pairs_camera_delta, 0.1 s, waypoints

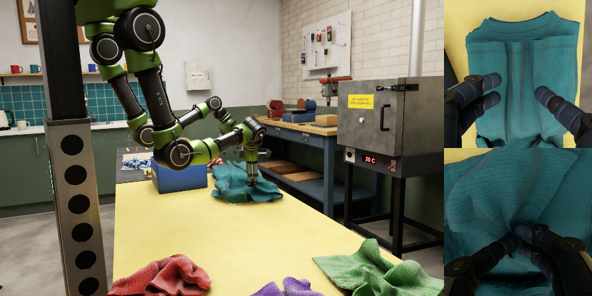R 120 137 1357, 4 98 17, 13 17 -98, 0, tips 0 -8 145, 12 5 146, -12 4 148. L 36 12 1604, 4 98 17, 100 -5 5, 36, tips 0 27 145, 12 -26 146, -12 -26 147. Base. Camera 1227, -4 -98 -17

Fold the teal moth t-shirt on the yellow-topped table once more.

R: position x=-9 y=+0 z=-7 rotation rx=+0.1 ry=+0.0 rz=+0.0 grip=+1 thumb thumb_x=+0 thumb_y=+26 thumb_z=-15 index index_x=+0 index_y=-20 index_z=-11 middle middle_x=+0 middle_y=-23 middle_z=-13 | L: position x=+0 y=+0 z=+1 rotation rx=+0.0 ry=-0.5 rz=-0.1 grip=+1 thumb thumb_x=+0 thumb_y=+0 thumb_z=+0 index index_x=+0 index_y=+1 index_z=+0 middle middle_x=+0 middle_y=+1 middle_z=+0 | base forward=+0 left=+0 turn_left=+0.0
